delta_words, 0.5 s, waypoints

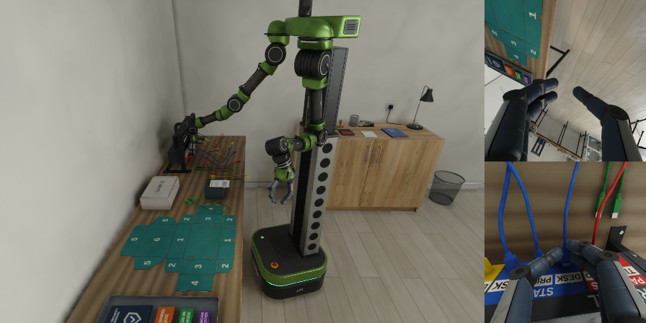R -369 843 1755, -11 99 -10, 4 -10 -99, 7, tips 0 -12 145, 12 10 146, -12 13 147. L 154 685 944, -24 88 -41, 93 33 17, 22, tips 0 20 146, 12 -19 147, -12 -19 147. Base. Camera 1706, 0 46 89, 100 1 0

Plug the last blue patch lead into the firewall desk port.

R left 15 up 1 tipleft 1 close 7t500512495i500491496m500489496 L right 0 close 1t500500500i500500500m500500500 B500500500
